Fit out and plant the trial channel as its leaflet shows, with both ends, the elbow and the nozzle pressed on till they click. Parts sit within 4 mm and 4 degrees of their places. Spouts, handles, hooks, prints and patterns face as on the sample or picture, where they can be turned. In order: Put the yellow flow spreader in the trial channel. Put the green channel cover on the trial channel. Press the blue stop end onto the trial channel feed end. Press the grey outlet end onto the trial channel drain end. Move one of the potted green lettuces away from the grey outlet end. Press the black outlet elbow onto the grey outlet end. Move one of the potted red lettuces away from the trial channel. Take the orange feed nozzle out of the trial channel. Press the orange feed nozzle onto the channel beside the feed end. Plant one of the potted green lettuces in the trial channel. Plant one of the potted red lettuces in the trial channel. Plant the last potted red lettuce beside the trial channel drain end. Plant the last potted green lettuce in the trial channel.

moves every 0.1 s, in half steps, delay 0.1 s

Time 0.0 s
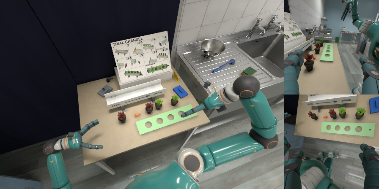C554 R557644332459590514582530548126t500425646i512574647m488574647e622650302 L433688323594507533533497406126t500575645i512426647m488426647e397728245

hold
R501494498e502492491 L500494500
R501482498502500501500e505474478 L501478498502500501500e492474494
R502466497e509454469 L501460498e490452490
R502450494502500501500e508440471 L501446498502500501500e492438491
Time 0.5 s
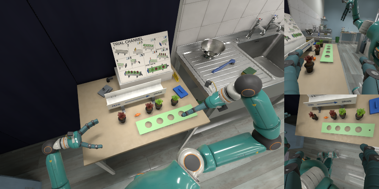C554 R558641332458590515582530548126t500425646i512574647m488574647e622647300 L433685323594507533533498406126t500575645i512426647m488426647e397726245

R502440494502500501500e506434477 L501438498502500501500e495432493
R501448498e508440481 L500448500e499438492
R501456498e511444480 L500454500e503440490
R501460498500500500500e511444480 L501456498500500500500e506440489
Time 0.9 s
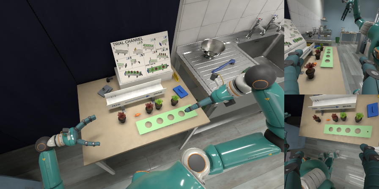C554 R558629331458589516582530549126t500425646i512574647m488574647e624634295 L433672322594508533533500406126t500575645i512426647m488426647e395712243

R501458498502500501500e512442479 L501456498e509438489
R500462500e512442479 L500464500e512440489
R498466503e512440482 L499470502e513440487
R495476506497500498500e511440483 L499482502498500499500e517444485
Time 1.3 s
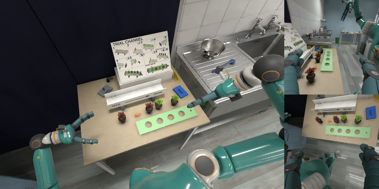C554 R559620331457589516582530549126t500425646i512574647m488574647e627621291 L433663322594507533533500406126t500575645i512426647m488426647e397698241

R493492509e508450486 L499502504497500498500e516460487
R494504511497500498500e503474493 L499514504496500499500
Re497494500
hold
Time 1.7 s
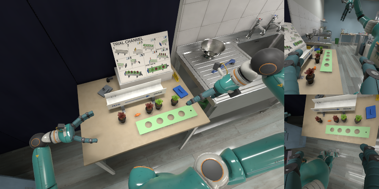C554 R557619333459590514582530548126t500425646i512574647m488574647e628611288 L433663323594507533533497406126t500575645i512426647m488426647e400690239

hold
hold
B501498500
B505494500
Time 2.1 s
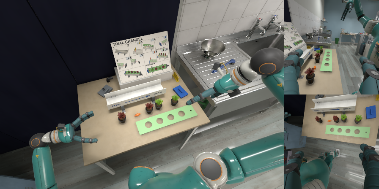C554 R557619332459590514582530548126t500425646i512574647m488574647e628611288 L433663323594507533533497406126t500575645i512426647m488426647e399690239

B511488500
B517482500
B521476501
B525471501
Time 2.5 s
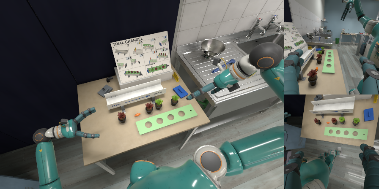C554 R559619340459590514582530548126t500425646i512574647m488574647e629611294 L435663330594507533533498406126t500575645i512426647m488426647e401690245

B527468501
B530466500
B531466500
B531466501
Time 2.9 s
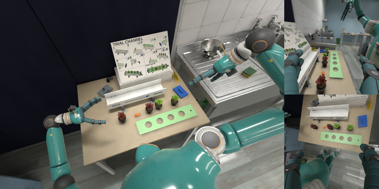C554 R564619358459590514582530549126t500425646i512574647m488574647e634611312 L440663348594507533533498406126t500575645i512426647m488426647e406690262

B529466501
B527468500
B525472500
B522476501
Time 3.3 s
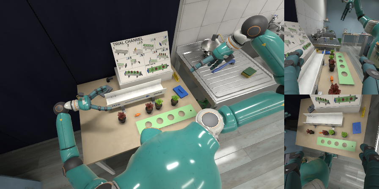C554 R569619377459590514582530549126t500425646i512574647m488574647e639611331 L445663367594508533533497406126t500575645i512426647m488426647e411690281

B517481501
B512486500
B506492500
hold
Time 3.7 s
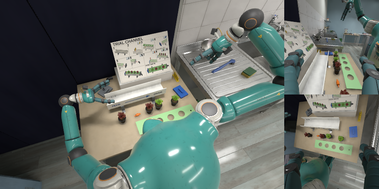C554 R572619388459590514582530549126t500425646i512574647m488574647e642611343 L447663377594508533533497406126t500575645i512426647m488426647e414690292

hold
hold
hold
hold
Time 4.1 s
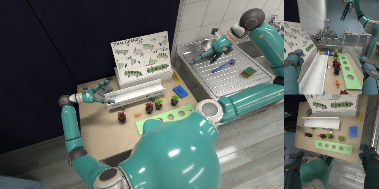C554 R571618387459590514582530549126t500425646i512574647m488574647e642611343 L447663376594507533534498406126t500575645i512426647m488426647e414690292

hold
hold
hold
hold
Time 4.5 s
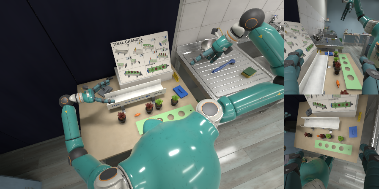C554 R572619387459590514582530549126t500425646i512574647m488574647e642611343 L447663377594507533534498406126t500575645i512426647m488426647e414690292

R474490513494508498500 L512516476495502503500
R446480526488516493500 L523532449491506508500
R429486543484520488500 L528544433486508512500
R429502556484522488500 L531546425484508513500
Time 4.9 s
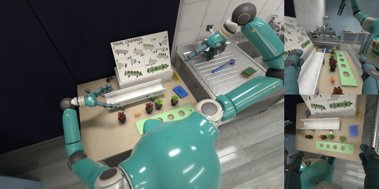C554 R564616391464592512587529541126t500425646i512574647m488574647e638609353 L450667369594513530531494405126t500575645i512426647m488426647e414693288

R444530568486522486500e426522618 L535550418484510513500
R462556570487522484500 L537550415485510516500
R475572570491520483500 L539550413485510516500
R486580568491518483500 L539548416483510515500
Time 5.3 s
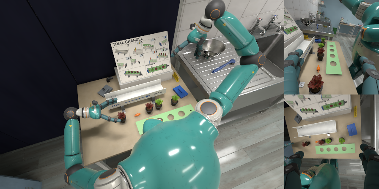C554 R554624405476597506595522523126t500425646i512574647m488574647e623613379 L458679351594527522526486405126t500575645i512426647m488426647e412698274

R491584569492516484500 L539552416482510513500
R495582567497514485500 L538552418483510515500
R498584563500512484500 L538550418484510513500
R503586561500510487500 L535548421484510513500
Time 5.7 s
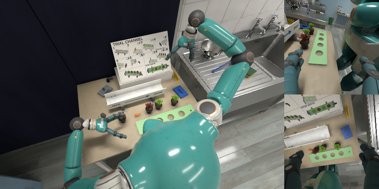C554 R552642420489599504599511511126t500425646i512574647m488574647e618618386 L467690333591539512522477405126t500575645i512426647m488426647e412700260

R508588560502508488500 L530540434487508510500
R512590558503508490500 L522530451492506507500
R516588554506506492500 L513518474
R518588551508504496500 L505506491499502502500
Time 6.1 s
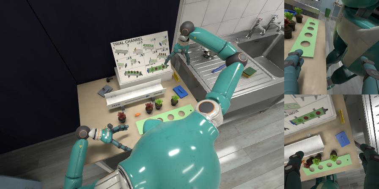C554 R555661433498600505600502504126t500425646i512574647m488574647e615624390 L472699320589545504519470406126t500575645i512426647m488426647e414701249

R524590550508504499500
R528590548512502502500
R533592545513500506500
R537590540514500511500 L500500500
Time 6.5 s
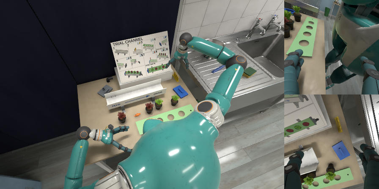C554 R560681444498599512600501503126t500425646i512574647m488574647e617629390 L473699319589546503519470406126t500575645i512426647m488426647e414701248

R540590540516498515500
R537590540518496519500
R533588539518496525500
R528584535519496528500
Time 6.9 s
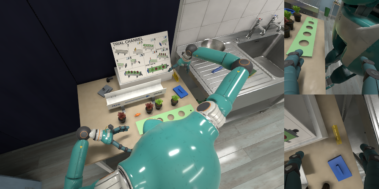C554 R568701453486596522599513506126t500425646i512574647m488574647e623631385 L473699319589546503519470406126t500575645i512426647m488426647e414701248

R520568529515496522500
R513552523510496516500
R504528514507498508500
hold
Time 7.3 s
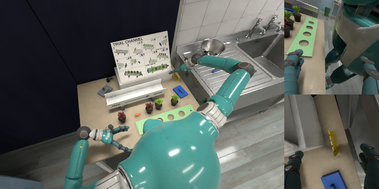C554 R572715458471591530596526512126t500423645i512574647m488574647e626634383 L473699319589546503519470406126t500575645i512426647m488426647e414701248

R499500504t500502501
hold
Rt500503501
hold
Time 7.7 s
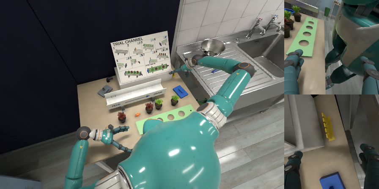C554 R572715458470590531595527513126t500423645i512574647m488574647e627634382 L473699319589546503519470406126t500575645i512426647m488426647e414701248

Rt500504502
R499492504497506500500t500509501i500494500m500494500
R499470504489510501500t500514501i500488500m500488500
R502440504482516501500i500489500m500489500
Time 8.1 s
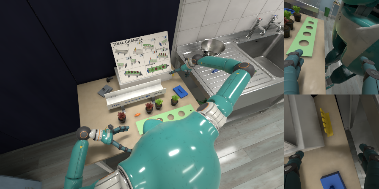C554 R572714458470591530595527511125t500428646i512570647m488570647e627634382 L473699319589546503519470406126t500575645i512426647m488426647e414701248

R505414504478522503500t500510499i500490499m500490499
R505398504475524503500t500506499i500489499m500489499
R507396498476522501500t500506500i500489500m500489500
R514398498480520499500t500506500i500488500m500488500
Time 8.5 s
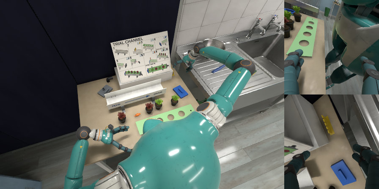C554 R573696458472594518595529492096t500441645i512555646m488555646e625631383 L473699319589546503519470406126t500575645i512426647m488426647e414701248

R528402507484518498500t500507500i500487500m500487500
R543412517487516497500t500508500i500488500m500488500
R560426525490516500500t500508500i500488500m500488500
R572444532493512499500t500509500i500488500m500488500
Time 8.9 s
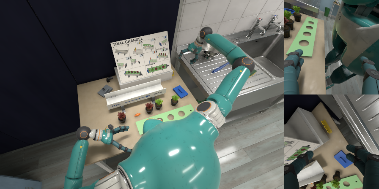C554 R581676460475596512593527476074t500450646i512540647m488540647e623627384 L473699319589546503519470406126t500575645i512426647m488426647e414701248

R583458541498510499500t500509500i500488500m500488500
R586476543501508498500t500509500i500488500m500488500
R590496544506506499500t500511500i500489500m500489500
R583520541507502501500t500512500i500495500m500495500
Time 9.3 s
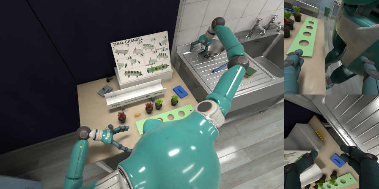C554 R599668468476596512591527469049t500460646i512526647m488526647e619628388 L473699319589546503519470406126t500575645i512426647m488426647e414701248

R566550530509500502500t500512500i500496500m500496500
R542570518510498503500t500512500
R521566506510496503500t500506498i500493498m500493498
R506548499509496502500t500501500i500499500m500499500
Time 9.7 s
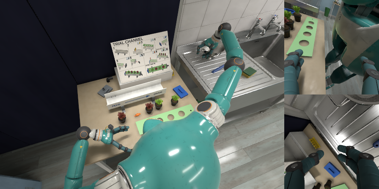C554 R611679474473595518591531472029t500475646i512521647m488521647e617633390 L473699319589546503519470406126t500575645i512426647m488426647e414701248

R500526497506498502500t500507498i500495499m500495499
Rt500520494i500488496m500488496
Rt500501501i500503501m500503501
Ri500506502m500506502
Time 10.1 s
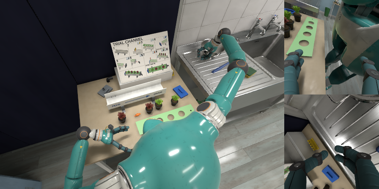C554 R611684474472594520591533475008t500487642i512512644m488512644e621634387 L473699319589546503519470406126t500575645i512426647m488426647e414701248

B499500502
B495498513
Rt500499500 B488494531
B481491547
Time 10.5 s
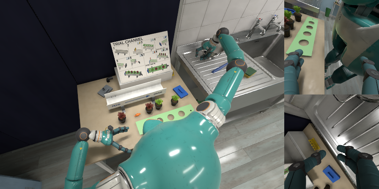C554 R607684475472594520592533477025t500478646i512520647m488520647e621634388 L473699317589545505521470407126t500575645i512426647m488426647e415701246

B476489557
B475488559
B478489554
B483492542
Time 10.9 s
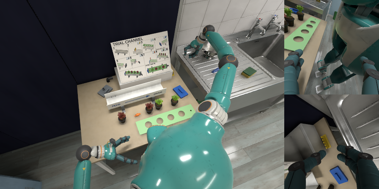C554 R584684481469594515594533493025t500478645i512520647m488520647e612634397 L478699303587546520536470412126t500575645i512426647m488426647e432701224

B490496525
hold
hold
hold
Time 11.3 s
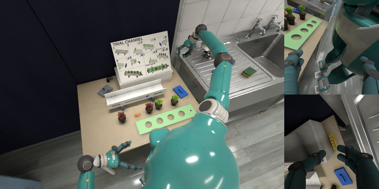C554 R575684482468594513595533499025t500478645i512520647m488520647e607634402 L481699297585546526542470414126t500575645i512426647m488426647e442701214

hold
hold
hold
hold
